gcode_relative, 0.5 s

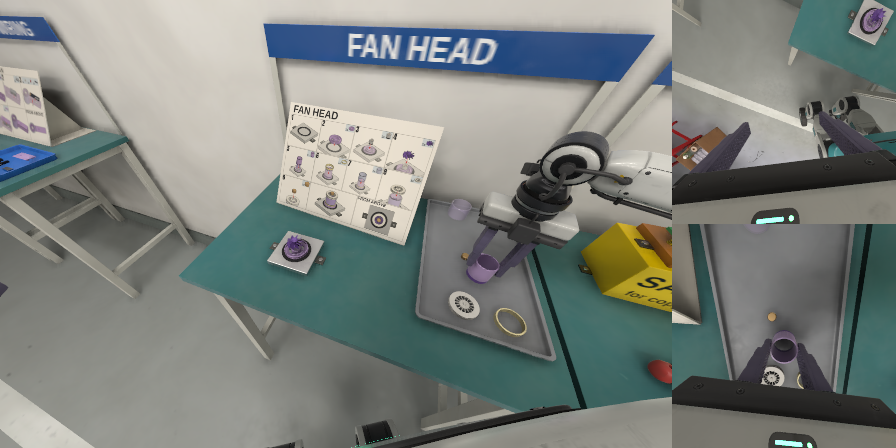R 377 -393 855, 0 0 -100, -64 -77 0, 47. L 303 356 1085, 0 0 -100, 0 -100 0, 128. Base. Head -10 45. Camera 150 -15 1272, 70 -12 -71, -17 -99 0

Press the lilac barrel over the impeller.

T1 G91 G1 X36.4 Y103.7 Z28.7 A0.0 B0.0 C0.0 S34.8
